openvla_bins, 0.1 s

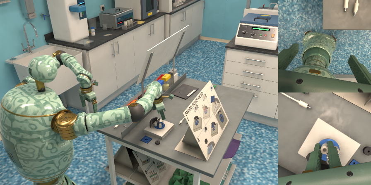R 147 148 1609, 30 81 51, 15 49 -86, 15. L -301 96 1598, 4 87 49, 71 32 -63, 110. Base. Camera 1030, -4 -87 -49

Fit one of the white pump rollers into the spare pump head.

128 130 129 128 128 128 23 128 128 128 128 128 128 255 128 128 128
